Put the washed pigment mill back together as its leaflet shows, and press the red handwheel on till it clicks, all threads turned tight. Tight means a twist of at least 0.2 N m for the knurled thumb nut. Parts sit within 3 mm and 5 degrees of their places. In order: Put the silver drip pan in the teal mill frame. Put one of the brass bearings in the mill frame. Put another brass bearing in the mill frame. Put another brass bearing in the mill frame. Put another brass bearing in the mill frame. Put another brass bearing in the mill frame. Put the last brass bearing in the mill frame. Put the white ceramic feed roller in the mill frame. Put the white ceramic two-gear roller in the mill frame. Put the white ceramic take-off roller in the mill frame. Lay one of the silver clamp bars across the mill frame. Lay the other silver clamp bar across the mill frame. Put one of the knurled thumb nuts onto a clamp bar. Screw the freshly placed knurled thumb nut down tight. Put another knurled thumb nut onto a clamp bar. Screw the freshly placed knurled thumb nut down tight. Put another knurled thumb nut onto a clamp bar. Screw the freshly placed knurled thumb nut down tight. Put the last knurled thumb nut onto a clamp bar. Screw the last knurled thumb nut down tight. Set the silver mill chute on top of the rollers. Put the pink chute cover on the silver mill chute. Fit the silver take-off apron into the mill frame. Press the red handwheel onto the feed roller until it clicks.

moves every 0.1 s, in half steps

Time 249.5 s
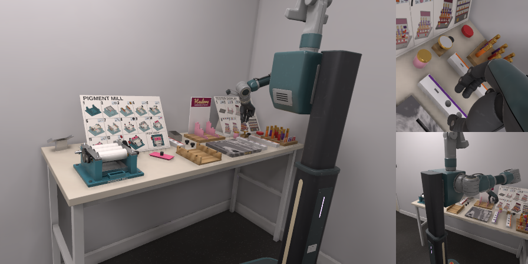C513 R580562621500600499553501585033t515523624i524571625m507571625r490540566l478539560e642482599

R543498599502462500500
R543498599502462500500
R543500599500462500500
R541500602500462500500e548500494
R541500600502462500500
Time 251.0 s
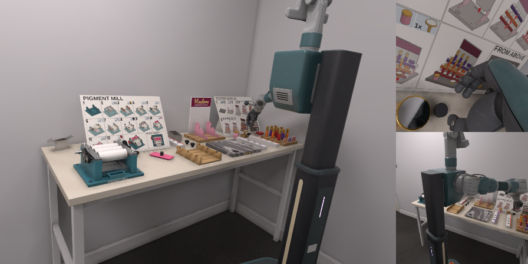C513 R604582679500600499483501598033t515523624i524571625m507571625r490540566l478539560e656497598

R497546494
R497524494
R500508496500500500500
hold
hold
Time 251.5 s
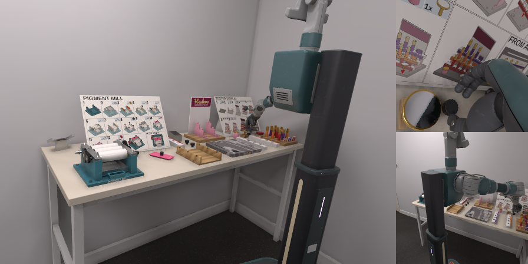C513 R603588679500600500483500598033t515523624i524571625m507571625r490540566l478539560e654501598

R500502496
R500508496
R500514496
R500518496
R500520496
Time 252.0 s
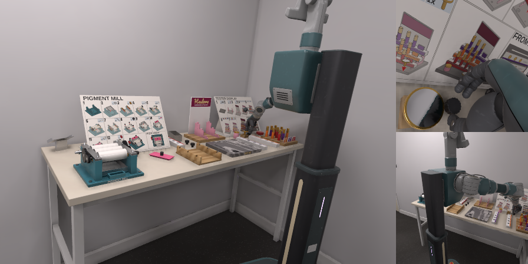C513 R604591679500600500483500598033t515523624i524571625m507571625r490540566l478539560e653503597

R500520496
R500514496
R500508496
R500502496
hold
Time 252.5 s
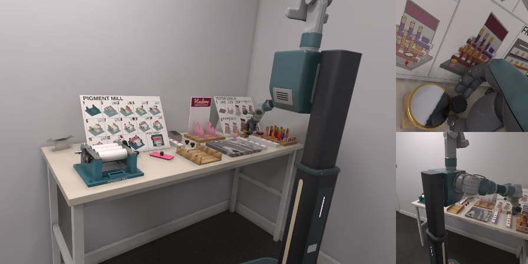C513 R604595679500600500483500598033t515523624i524571625m507571625r490540566l478539560e652506597

hold
Rt500504500i500495500m500496500
hold
Ri500495500m500496500
Rt500503500i500495500m500496500
Rt500503500i500495500m500496500
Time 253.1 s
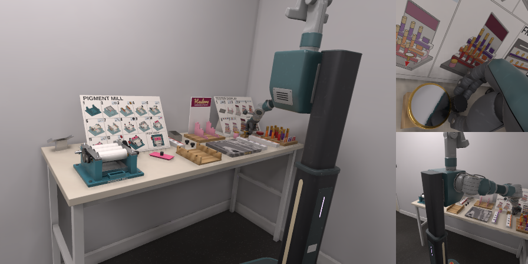C513 R604595679500600500483500598024t516527624i524565625m507566625r490540566l478539560e652506597

Ri500495500m500496500
Rt500498500i500500499m500496500
Ri500501500m500495500
Rt500499500m500498500
Rt500508499i499496500m500499499
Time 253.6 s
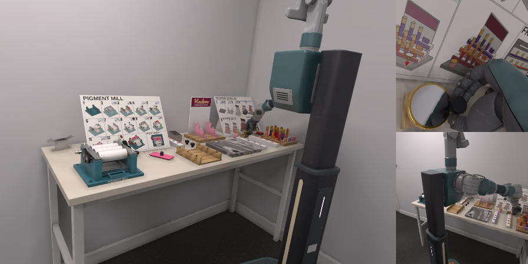C513 R603595679500600500483500598023t515525624i524564625m507561625r490540566l478539560e652506597

Rt501513497i499493498m499499498r500500497l501500497
Rt500510498i499495499
Rt501509498i500495499m500496499r500500497
Rt501510498i499494499m500495499r500500497l501500497
Ri499493498r500500497
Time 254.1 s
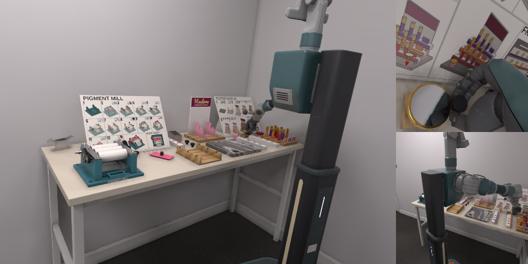C513 R604595679500600500483500598019t515528624i524563626m506562625r490540563l479539557e652506597

Rt501512498i499492498m500494498r500500497
Rt501512497r500500497l500500498
R500490496l500500498
R500474496e504480501
R500450496t502512497r499501498l500501498
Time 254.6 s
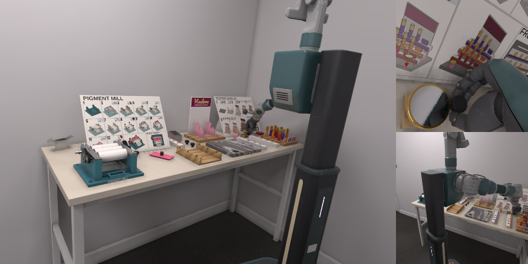C513 R603594679500600500483500598018t515528624i524562626m507561625r491540559l479539553e652504597

R500428496
R500412496
R500402498r500502499l500501499
R500398498e522448501
R500398498e520446500
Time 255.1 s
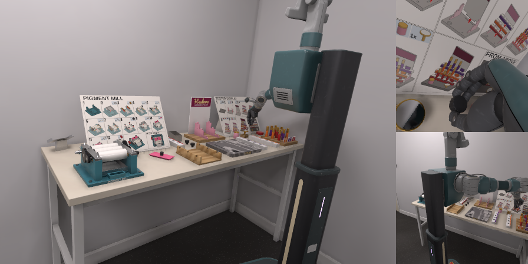C513 R604571679500600500483500598018t515528624i524562626m507561625r490542556l478541551e660491598

R498396496e518448496
R498398496e514454496
R500398498e513460494
R500398498e509460495
R495406493500498500500e507466495
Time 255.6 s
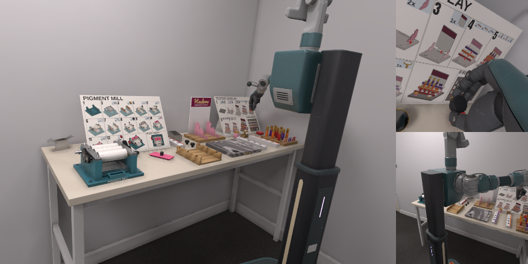C513 R604545679500600500482500598018t515528624i524562626m507561625r490542556l478541551e665478596

R489418489500492500500e505466493
R481438480500484500500e505478495
R472458469500476500500
R465478460500470500500
R458492457500466500500
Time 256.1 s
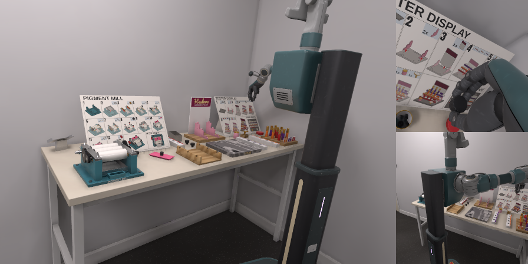C513 R598531674500600500467500594018t515528624i524562626m507561625r490542556l478541551e668473595

R456498455498462500500
R456500451498460500500
R456500451500460500500
R456498451500462500500t503512497r500501499l500501500e496504502
R454498453498462500500e492506503
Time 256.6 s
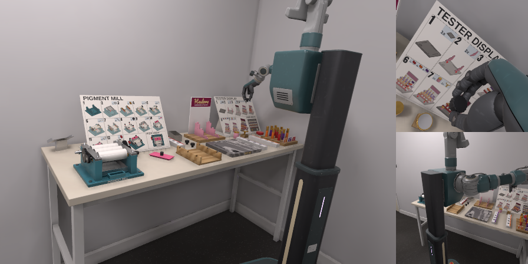C513 R588531663500600500439500579018t515528624i524562626m507561625r490542556l478541551e669474595

R454498451498462500500e489510505
R456500451498460500500e489512505
R456500451500460502500
R458500455500462502500
R460500457498466500500
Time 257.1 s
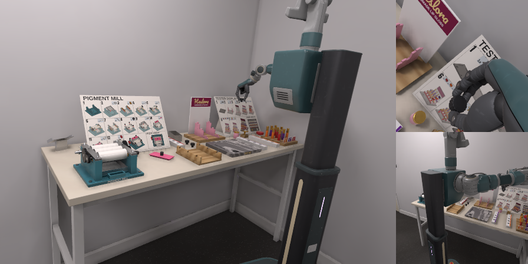C513 R577531652500600500415500553018t516528624i524562626m507561625r490543556l478542551e666477596

R465498462498472500500
R472498471500478500500
R483498480500486500500
hold
hold
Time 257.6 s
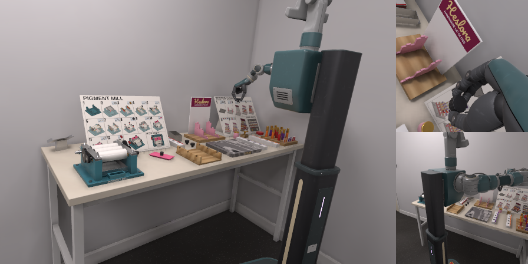C513 R570531645500600500406500535018t516528624i524562626m507561625r490543556l478542551e663478597

hold
B500501502
B501504508
B502509518
Rt501512497i498492497m500496499 B503514529
B504519539
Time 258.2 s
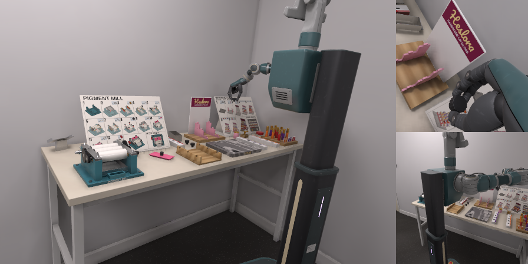C513 R560531642500600499405500531018t516528624i524562626m507561625r490543556l478542551e655478598

B505524547
B505528555
B505532562
B505535568
B506537574
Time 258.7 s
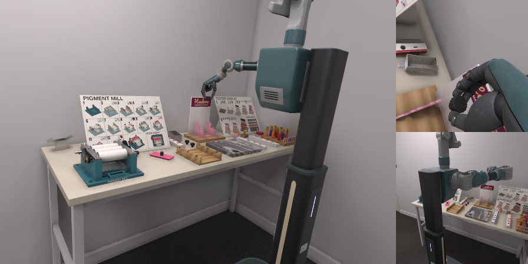C513 R514531624500600499401500511018t516528624i524562626m507561625r490543556l478542551e616478600

B506539579
B506541582
B507543584
B507543585
B506543585
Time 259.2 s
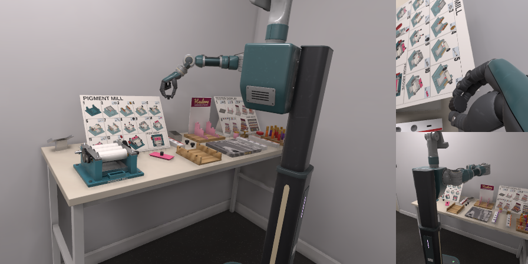C513 R457531583500600499402500482018t516528624i524562626m507561625r490543556l478542551e562478590

B506542584
B506541581
B506539577
R502500498 B505537572
B505534567
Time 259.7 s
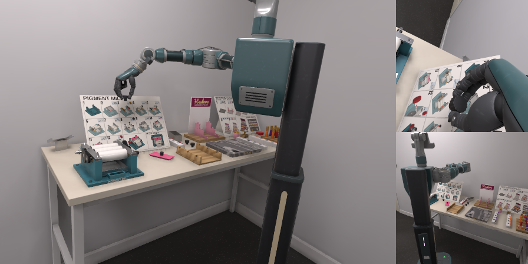C513 R416531528500600500411500454018t516528624i524562626m507561625r490543556l478542551e514478564

B505530561
B505526553
B504522545
B504518535
B503513526
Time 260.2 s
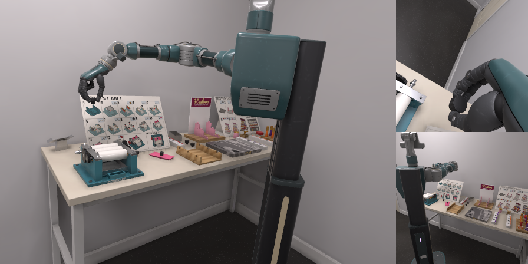C513 R398531487500600500421500439018t516528624i524562626m507561625r490543556l478542551e488478541

B502508516
B501503507
hold
hold
R503514492 B500500501
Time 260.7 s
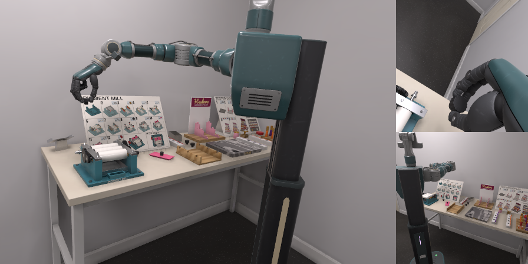C513 R396531481500600500423500437018t516528624i524562626m507561625r490543556l478542551e485479538

R502530486500498500500
R502554486
R503572492502498502500
R505590495e491542495
R506598497e491540493
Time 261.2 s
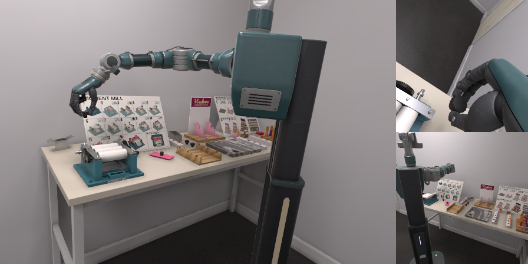C513 R396546479500600500424500436018t516528624i524562626m507561625r490543556l478542551e483485536

R504596498
R504588498
R504566498
R504550498
R502524498
